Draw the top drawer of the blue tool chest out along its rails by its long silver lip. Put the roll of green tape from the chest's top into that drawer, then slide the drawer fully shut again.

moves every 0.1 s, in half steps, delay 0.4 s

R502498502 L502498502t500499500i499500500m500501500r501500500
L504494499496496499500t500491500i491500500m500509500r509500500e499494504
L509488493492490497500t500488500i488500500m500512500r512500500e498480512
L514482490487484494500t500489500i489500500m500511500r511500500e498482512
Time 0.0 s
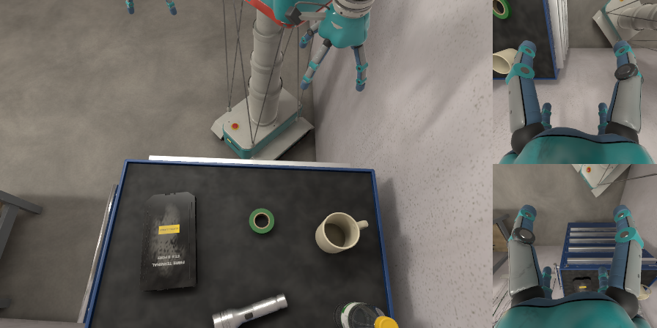C566 R443624414500600500567500426126t500427623i572500623m500572623r428500623e412582479 L540613350500600500432500573126t500573623i573500623m500427623r427500623e491593390

L518478487479476491500t500492500i489500500m500511500r511500500e497500506
L519476481473472490500t500494500i491500500m500509500r509500500
L519474479472470488500t500495500i496500500m500504500r504500500
L517472480470470487500t500495500i497500500m500503500r503500500e492534499
L513474482468472485500t500496501i486500500m500514500r514500500e492542499
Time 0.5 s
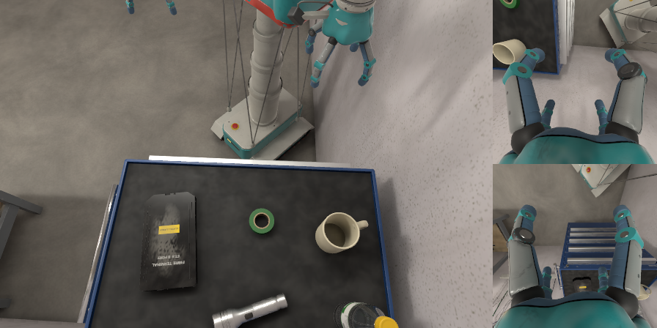C566 R443624414500600500567500426126t500427623i572500623m500572623r428500623e412582479 L542611348503600493426507567107t500560623i560500623m500440623r440500623e491590392

R502496500 L507478481466476485500t500501500i498500500m500502500r502500500e490552502
L500480484464478484500t500497500i493500500m500507500r507500500e489564504
Re500500502 L492486487462482484500t500499499i505500499m500495499r495500499e491576509
L483490489460486482500e495594509
L475496492460490482500e503606509
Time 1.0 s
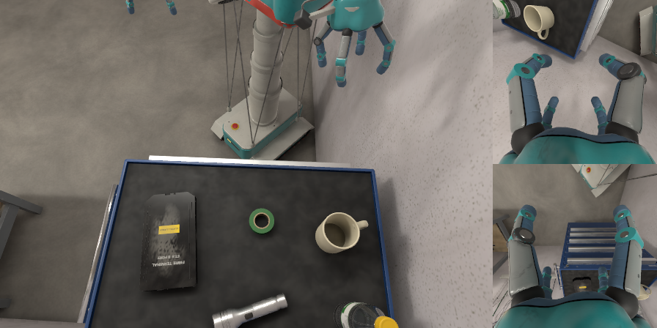C566 R443624414500600500567500426126t500427623i572500623m500572623r428500623e412582479 L547604341523591465413535536086t500552624i547500624m500453624r453500624e488600392

L466504497462494484500i502500500m500498500r498500500e510614512
L455512501462502484500e519620519
L449520504464508484500e529624525
L440530509466512487500e542628529
L429540513466518487500e560634533
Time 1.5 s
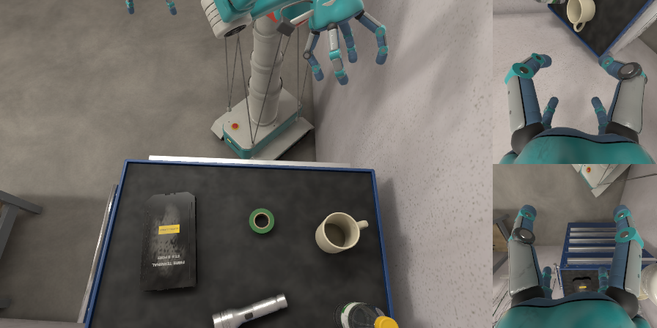C566 R443623414500600500567500426126t500427623i572500623m500572623r428500623e412582479 L542602337540571442417555510089t500551623i551500623m500449623r449500623e487620394

L421552516465524489500e573632540
L416558517467528491500e585622541
L414566521471528491500e595608541
L416570521473530494500e599592538
L418574520476530496500e595576537
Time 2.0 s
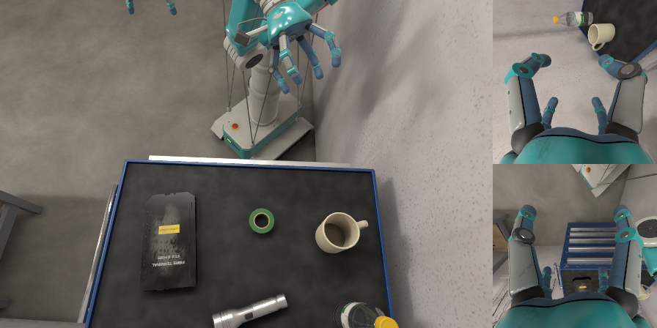C566 R443624414500600500567500426126t500427623i572500623m500572623r428500623e412582479 L525609339539541418425566497090t500551623i552500623m500448623r448500623e497654400

L422576518480528497500e587558538
L425578517482528499500e579546539
L427582515484528502500e571538539
L433586516488524502500e561528540
L435588514490522502500
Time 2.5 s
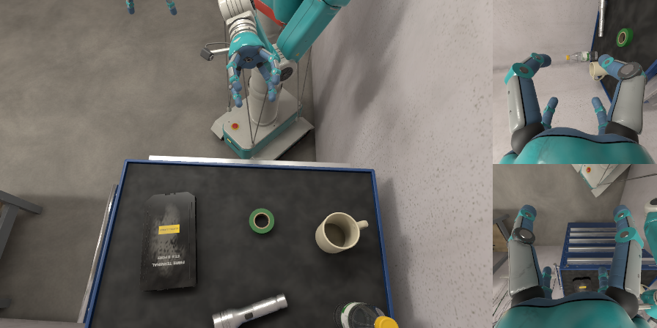C566 R443624414500600500567500426126t500427623i572500623m500572623r428500623e412582479 L501628344517515403429570499090t500551623i552500623m500448623r448500623e522681411

L437590513490522502500
L442594509492520501500
L448596508494516501500
L452596507496512501500e515502492
L455600503500510502500e506500487
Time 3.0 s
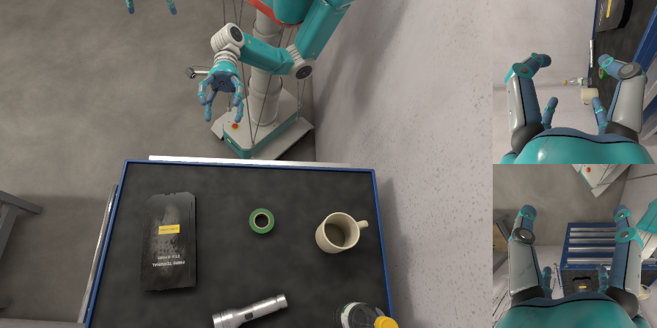C566 R443623414500600500567500426126t500427623i572500623m500572623r428500623e412582479 L481651348494502400428570506090t500551623i552500623m500448623r448500623e540690421

L462600498500506500500
L468594497502502498500
L474586498
L482568497504500499500
L492548497505498497500
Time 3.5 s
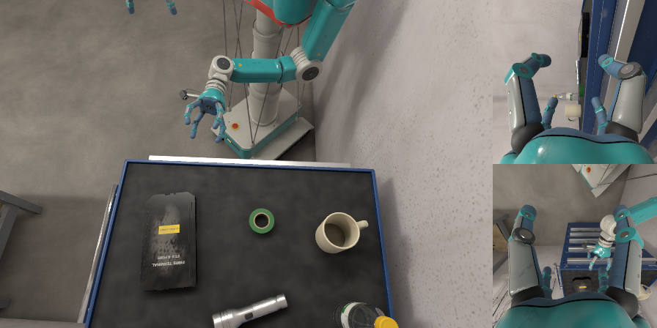C566 R443624414500600500567500426126t500427623i572500623m500572623r428500623e412582479 L466680349481497402429570512090t500551623i552500623m500448623r448500623e546691420

L496526497
hold
L502498502
hold
hold
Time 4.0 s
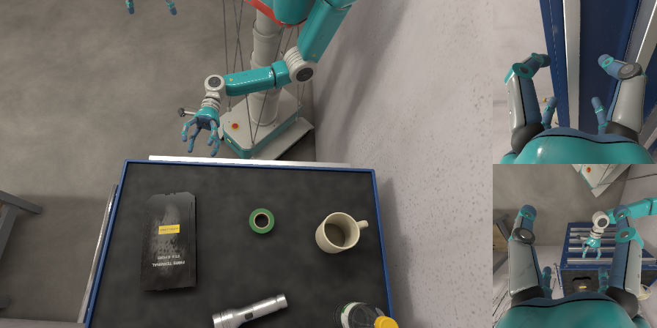C566 R443624414500600500567500426126t500427623i572500623m500572623r428500623e412582479 L461697348481500402431571513090t500551623i552500623m500448623r448500623e542690418

hold
hold
L502494500
hold
hold
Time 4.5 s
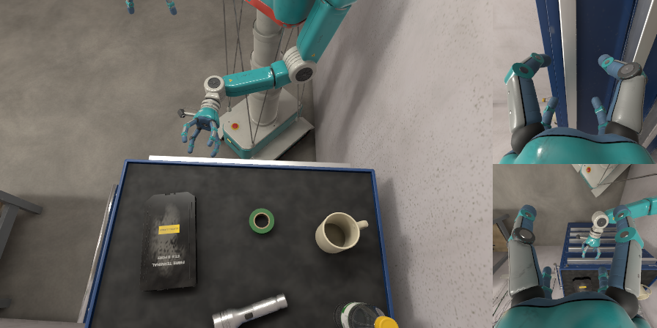C566 R443624414500600500567500426126t500427623i572500623m500572623r428500623e412582479 L461698348481500402431571513090t500551623i552500623m500448623r448500623e541690418

hold
R502494502e496508499 L502498502
R502488502e495516493 L502500502
R502482500e495516491 Le499482496
R502474500e496508489 Le497472493
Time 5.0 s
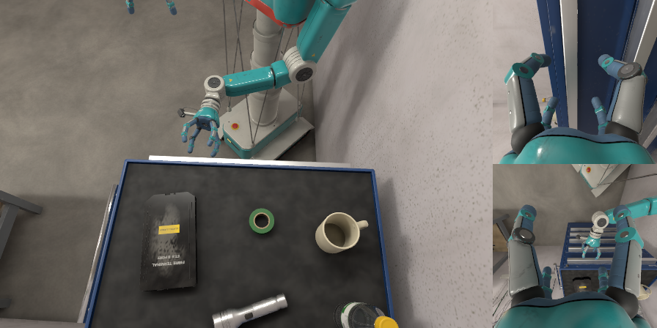C566 R443624414500600500567500426126t500427623i572500623m500572623r428500623e412582479 L461697348481500402431571513090t500551623i552500623m500448623r448500623e541690418

R502466502e497498491 Le495466495
R502462502e499492492 Le492462497
R502462502e499488492 Le490458496
R502462500e501486492 Le491458495
R502464500e501486492 L502496500e491460495
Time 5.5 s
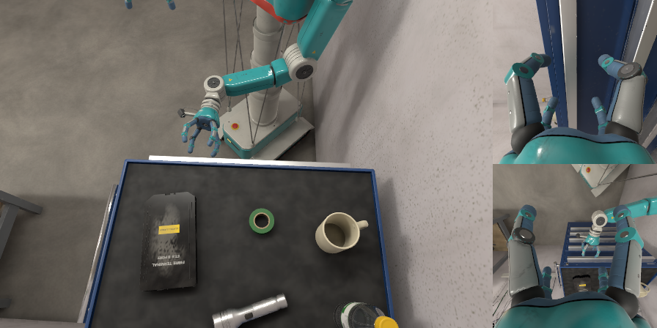C566 R443619414500600500567499426126t500427623i572500623m500572623r428500623e411584477 L461697348481500402431571513090t500551623i552500623m500448623r448500623e541687418

R500466502e501490492 Le490464496
R500472502e501494494 Le490470498
R502480500e503500494 L502496502
Re503506494
R502494500
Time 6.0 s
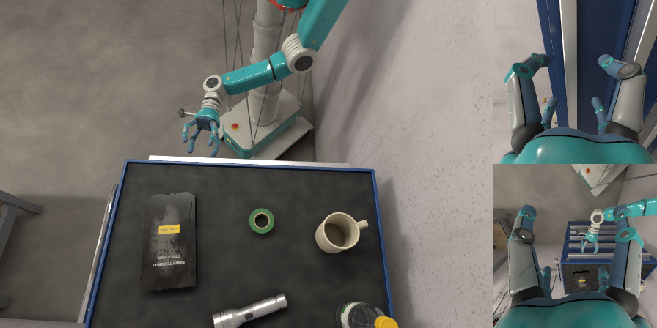C566 R443608414500600500567499426126t500427623i572500623m500572623r428500623e411580475 L461697348481500402431571513090t500551623i552500623m500448623r448500623e538674416

hold
R502496502
hold
Lt500499500i499500500m500501500r501500500
L500494490t500490500i491500500m500509500r509500500
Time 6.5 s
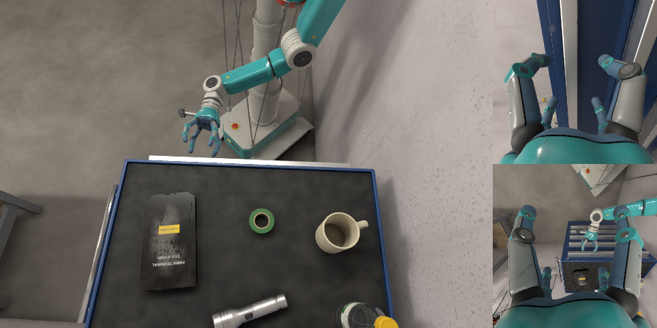C566 R443606414500600500567500426126t500427623i572500623m500572623r428500623e412581474 L461697348481500402431571513090t500551623i552500623m500448623r448500623e537671416

L498486471t500488500i488500500m500512500r512500500
L499484453i488500500m500512500r512500500
L501488443t500489500i488500500m500512500r512500500
L500494447t500489500i488500500m500512500r512500500
L499496457t500488500i488500500m500512500r512500500
